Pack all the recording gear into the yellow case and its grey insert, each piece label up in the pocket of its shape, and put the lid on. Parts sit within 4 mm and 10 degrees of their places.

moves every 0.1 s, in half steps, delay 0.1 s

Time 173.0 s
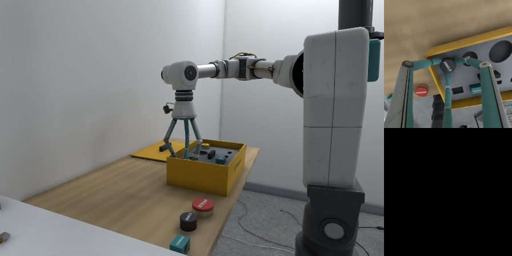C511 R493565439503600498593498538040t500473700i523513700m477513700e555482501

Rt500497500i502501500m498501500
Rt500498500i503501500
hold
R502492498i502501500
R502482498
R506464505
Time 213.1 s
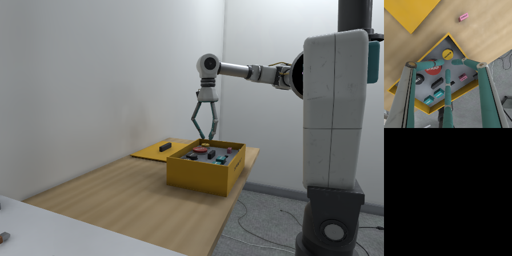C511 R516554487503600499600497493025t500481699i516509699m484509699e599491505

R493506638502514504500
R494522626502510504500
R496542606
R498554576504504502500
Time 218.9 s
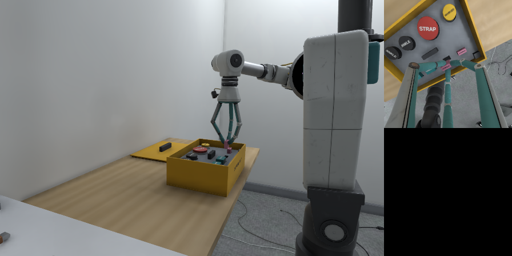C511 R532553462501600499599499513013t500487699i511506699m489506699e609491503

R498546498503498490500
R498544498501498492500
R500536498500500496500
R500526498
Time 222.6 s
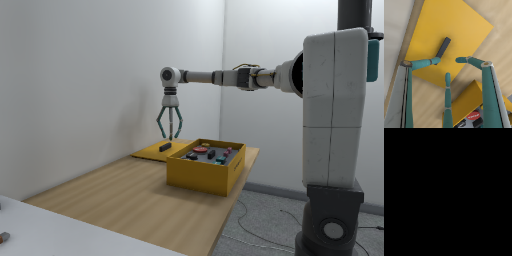C511 R472565527501600498592499462046t500470700i525515700m474515700e560493503

R486518515
R496510504
R500506500
hold
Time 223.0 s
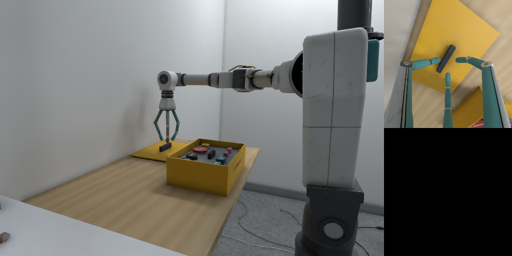C511 R469569530500600499592500462046t500470700i525515700m474515700e555494502

hold
hold
R500496496
hold
hold
R500494496
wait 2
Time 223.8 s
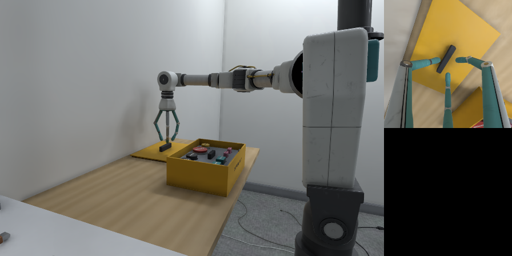C511 R469569530500600500592500462046t500470700i525515700m474515700e555495502

R502496496
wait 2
R502504496
R502512496
R502526496502502500500
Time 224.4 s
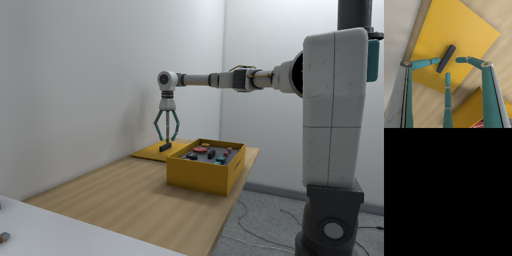C511 R469569530500600500592500462046t500470700i525515700m474515700e555495502

R502534496
R502536496
R502530496e496510500
R500518496500500500500
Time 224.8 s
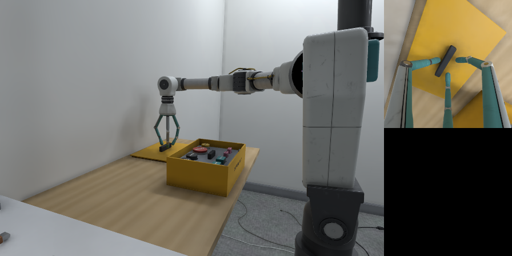C511 R470576530500600501592500461046t500470700i525515700m474515700e555497502

R500508496
hold
hold
Rt500503500i497498500m503498500
Rt500505500i495497500m505497500
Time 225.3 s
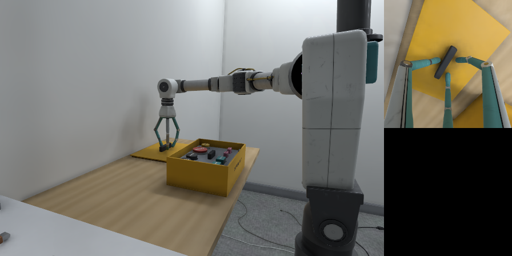C511 R469578530500600500592500461046t500470700i525515700m474515700e555497502

Rt500505500m505497500
Rt500505500i495497500m505497500
Rt500505500i495497500m505497500
Rt500501500i495497500m505497500
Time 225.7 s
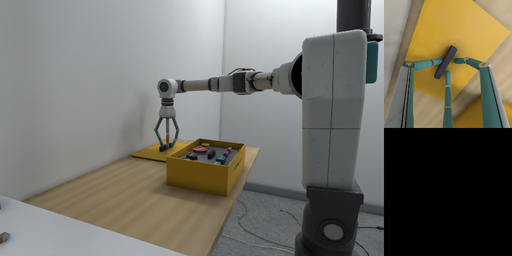C511 R469578530500600500592500461034t500475700i520512700m480511700e555497502

Rt500499500i495497500m505497500
Ri495497500m505497500
Ri495497500m505497500
Ri495497500m505497500
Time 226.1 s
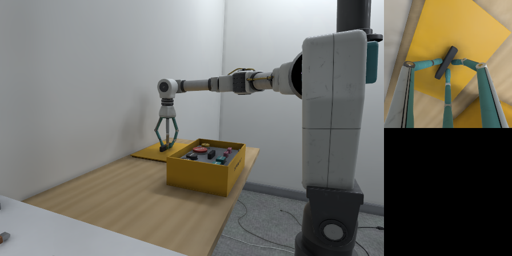C511 R469578530500600500592500461024t500476700i514508700m487508700e555497502

Ri495497500m505497500
Ri495497500m506497500
Ri499499499m506496499
Rm506496499
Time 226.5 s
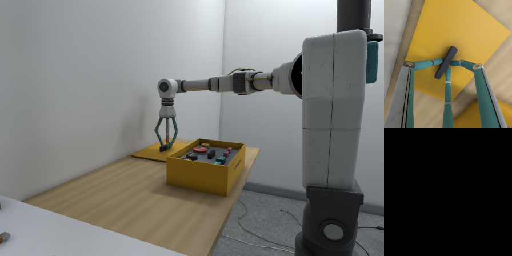C511 R470578530500600500592500461016t500475700i508505700m492505700e555497502

Rt500511497i488493495m512493494
Rt500520493i477486489m522487488
Rt500527490i470482484m529482482
R502494498t500525491
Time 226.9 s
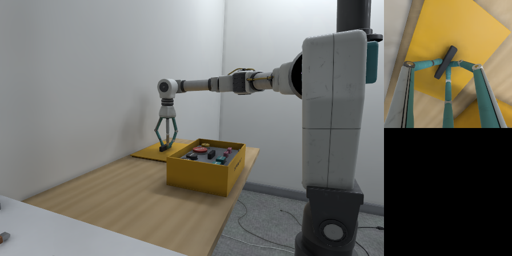C511 R469578530500600500592500461009t500478699i505503698m497503699e555497502

R502486496
R502470496
R503448492
R510424483
R519402470
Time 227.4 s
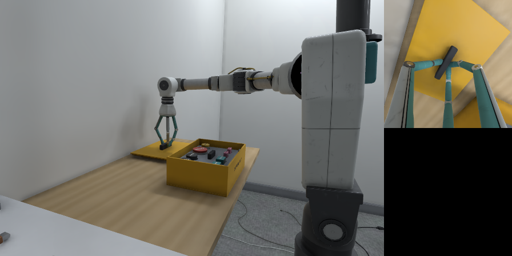C511 R470575530500600500592500461008t500479698i504504698m497504699e556496502

R534392449
R546390431
R555404418
R560420410
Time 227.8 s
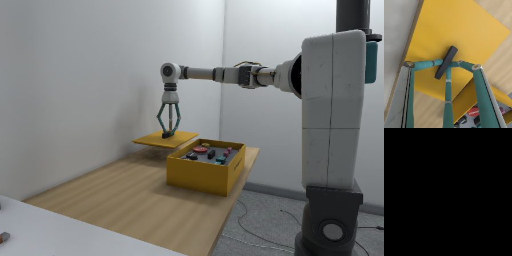C511 R474558523500600501592501461008t500479698i504504698m497504699e563490504

R563446406
R563466404
R563484404
R563492404
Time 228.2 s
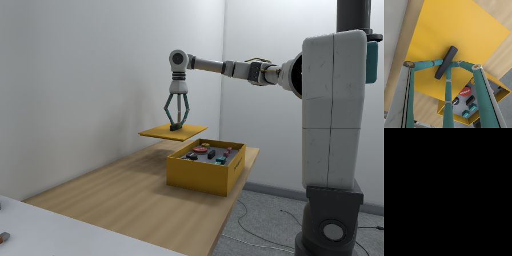C511 R485547507499600501592501461008t500479698i504504698m497504699e574487506

R563496404e550502503
R565496405e544498501
R563496406
R563494404
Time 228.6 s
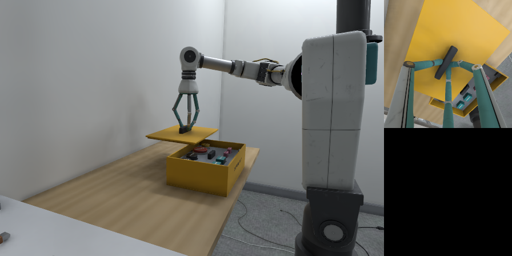C511 R496547491499600501592501461008t500479698i504504698m497504699e583487506

R563496404
R563496406
R562496408
R560496412
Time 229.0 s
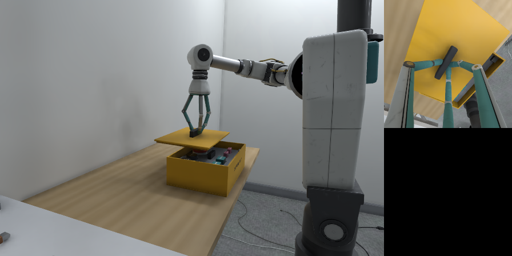C511 R507547475499600501592501461008t500479698i504504698m497504699e588488506

R553496423
R543496434
R532498451
R522500466
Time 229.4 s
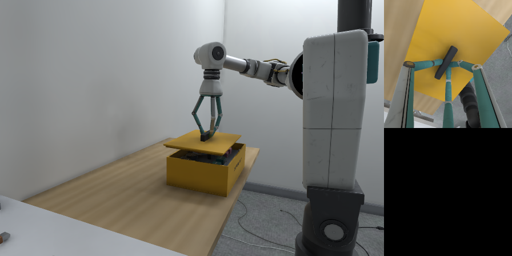C511 R516547461499600501592501461008t500479698i504504698m497504699e590488506

R512504481
R505508490
R501508494
R500508496
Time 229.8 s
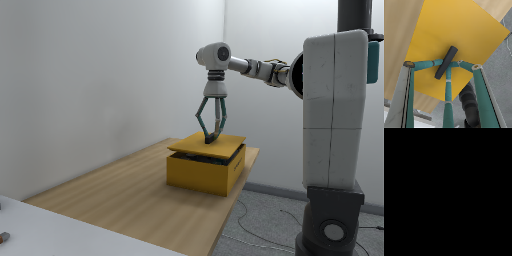C511 R519548457500600500592500461008t500479698i504504698m497504699e591488506

hold
hold
hold
hold
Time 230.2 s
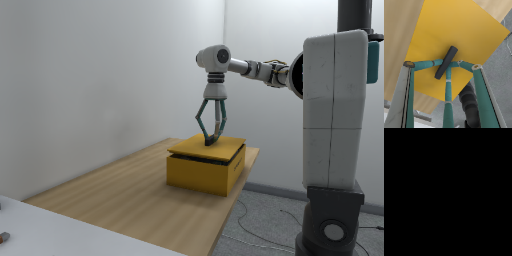C511 R519550457500600500592500461008t500479698i504504698m497504699e591489506

R500496496
hold
R500498496
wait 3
R500500498
R500502498
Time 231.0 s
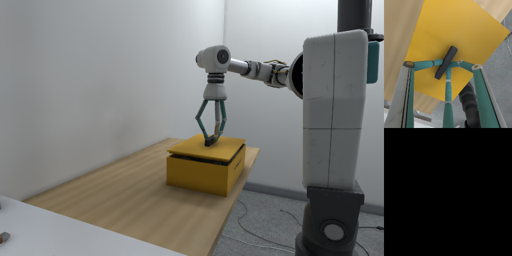C511 R519550457500600500592500461008t500479698i504504698m497504699e591489506

R500506498e512496499
R500508496502502500500
R500508496502502498500
R500508496
